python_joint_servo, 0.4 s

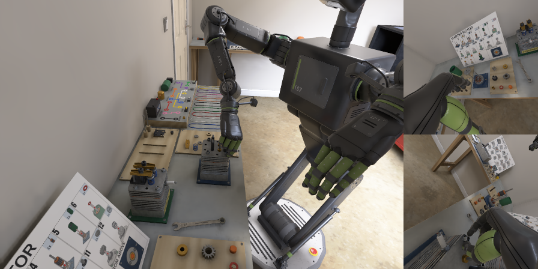R joints 116 26 -136 122 43 -19 44, 406 -20 132, 26 -3 -96, 17 99 1, 5, tips 16 33 123, 15 62 125, 7 44 65, -10 40 59, -21 41 53. L joints 54 71 -15 123 76 -102 37, 405 345 339, 0 0 -100, -100 0 0, 96, tips 15 12 123, 21 -106 124, 4 -106 125, -13 -107 122, -28 -104 102. Torso joints 445. Base. Camera 780 530 652, -36 -74 -56, -90 43 2
right.servo_j([2.025, 0.449, -2.367, 2.125, 0.756, -0.331, 0.772])
right.gripper.move(0.005)
right.move_thumb(0.016, 0.033, 0.123)
right.move_index(0.015, 0.062, 0.125)
right.move_middle(0.007, 0.044, 0.065)
right.move_ring(-0.010, 0.040, 0.059)
right.move_little(-0.021, 0.041, 0.053)
left.servo_j([0.942, 1.234, -0.269, 2.151, 1.322, -1.780, 0.650])
left.gripper.move(0.096)
left.move_thumb(0.015, 0.012, 0.123)
left.move_index(0.021, -0.106, 0.124)
left.move_middle(0.004, -0.106, 0.125)
left.move_ring(-0.013, -0.107, 0.122)
left.move_little(-0.028, -0.104, 0.102)
torso.move(0.445)
base.move(0.000, 0.000, 0.000)

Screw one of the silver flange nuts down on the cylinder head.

right.servo_j([1.998, 0.470, -2.337, 2.136, 0.738, -0.382, 0.799])
right.gripper.move(0.003)
right.move_thumb(0.015, 0.034, 0.124)
right.move_index(0.015, 0.060, 0.126)
right.move_middle(0.006, 0.044, 0.074)
right.move_ring(-0.010, 0.040, 0.066)
right.move_little(-0.022, 0.039, 0.060)
left.servo_j([0.944, 1.233, -0.270, 2.152, 1.322, -1.782, 0.652])
